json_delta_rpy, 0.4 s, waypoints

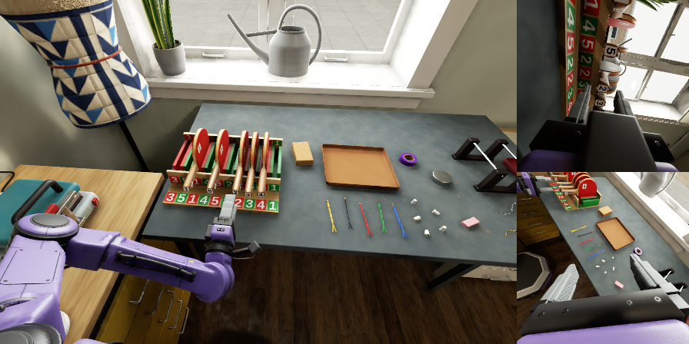R 446 -492 321, 53 60 -60, 85 -33 41, 94. L 489 168 86, 100 9 0, 0 0 100, 44. Camera 128 15 639, 67 13 -73, 20 -98 0

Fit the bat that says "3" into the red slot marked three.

{"right": {"position": {"x": -0.2, "y": 0.1, "z": 0.0}}, "left": {"position": {"x": 15.7, "y": -43.2, "z": 0.3}}}
